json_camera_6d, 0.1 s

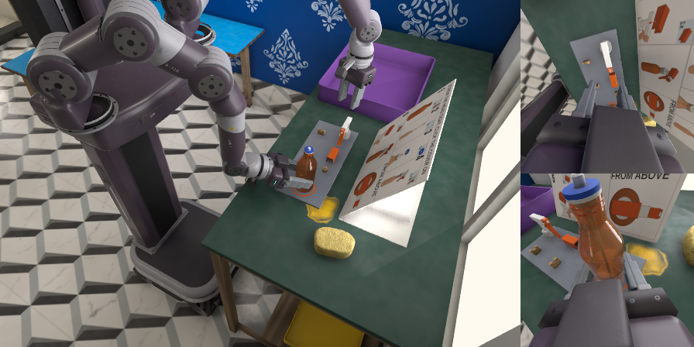R 130 7 988, 90 17 41, 15 75 -64, 55. L 266 -221 1007, -1 66 75, 60 60 -52, 40. Base. Camera 814, 0 -65 -76
{"right": {"position": [0.130, 0.007, 0.988], "rotation": [0.418, -0.636, -0.649, 0.147, 0.752, -0.643], "gripper": 0.055}, "left": {"position": [0.266, -0.221, 1.007], "rotation": [0.797, -0.451, 0.402, 0.604, 0.604, -0.520], "gripper": 0.040}, "base": [0.000, 0.000, 0.000]}

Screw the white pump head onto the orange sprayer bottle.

{"right": {"position": [0.130, 0.007, 0.988], "rotation": [0.417, -0.636, -0.649, 0.146, 0.752, -0.643], "gripper": 0.040}, "left": {"position": [0.289, -0.231, 1.044], "rotation": [0.572, -0.622, 0.535, 0.821, 0.433, -0.373], "gripper": 0.040}, "base": [0.000, 0.000, 0.000]}
